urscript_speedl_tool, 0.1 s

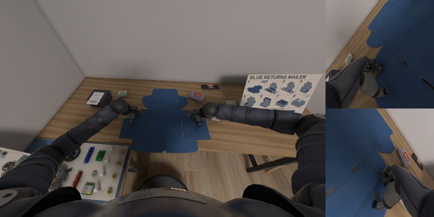R 219 620 370, 11 97 -19, -11 21 97, 29, tips 16 16 107, 16 77 108, 6 44 75, -10 40 66, -22 39 60. L -188 600 377, -12 98 -18, -16 -20 -97, 59, tips 15 -10 125, 22 -83 125, 4 -84 125, -12 -85 122, -28 -87 109. Base. Head -1 52. Camera 628, 0 79 61, 100 0 0

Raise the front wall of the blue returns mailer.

speedl(in_tool([0.121, -0.089, -0.035, -0.07, 0.00, -0.37]), a=5) # right
rq_move(178) # right
set_thumb([0.000, 0.000, 0.000]) # right
set_index([0.000, 0.000, 0.000]) # right
set_middle([0.000, 0.000, 0.000]) # right
set_ring([0.000, 0.000, 0.000]) # right
set_little([0.000, 0.000, 0.000]) # right
speedl(in_tool([0.084, -0.046, -0.060, 0.12, 0.06, 0.55]), a=5) # left
rq_move(97) # left
set_thumb([0.000, 0.000, 0.000]) # left
set_index([0.000, 0.000, 0.000]) # left
set_middle([0.000, 0.000, 0.000]) # left
set_ring([0.000, 0.000, 0.000]) # left
set_little([0.000, 0.000, 0.000]) # left
set_base([0.000, 0.000, 0.00])
set_head([0.00, 0.00])
